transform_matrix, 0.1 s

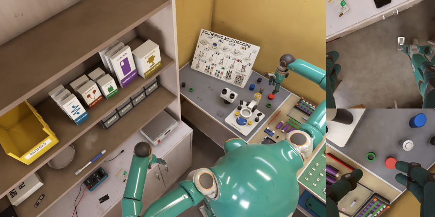R 454 -451 155, 0 2 -100, 90 -43 -1, 52, tips 0 -38 146, 12 31 146, -12 32 146. L 223 421 204, 0 0 -100, 0 -100 0, 126, tips 0 75 145, 12 -74 147, -12 -74 147. Base. Camera -198 390 1350, 54 -11 -84, -33 -94 -9
right matrix: 0.432 0.902 0.001 0.454 0.902 -0.432 0.016 -0.451 0.015 -0.006 -1.000 0.155; gripper: 0.052; thumb: 0.000 -0.038 0.146; index: 0.012 0.031 0.146; middle: -0.012 0.032 0.146
left matrix: 1.000 0.000 -0.002 0.223 0.000 -1.000 -0.003 0.421 -0.002 0.003 -1.000 0.204; gripper: 0.126; thumb: 0.000 0.075 0.145; index: 0.012 -0.074 0.147; middle: -0.012 -0.074 0.147
base: 0.000 0.000 0.000

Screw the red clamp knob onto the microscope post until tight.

right matrix: 0.435 0.901 0.003 0.461 0.901 -0.435 0.011 -0.476 0.011 -0.002 -1.000 0.133; gripper: 0.048; thumb: 0.000 -0.033 0.145; index: 0.012 0.030 0.146; middle: -0.012 0.030 0.146
left matrix: 1.000 0.000 -0.003 0.223 0.000 -1.000 -0.003 0.421 -0.003 0.003 -1.000 0.204
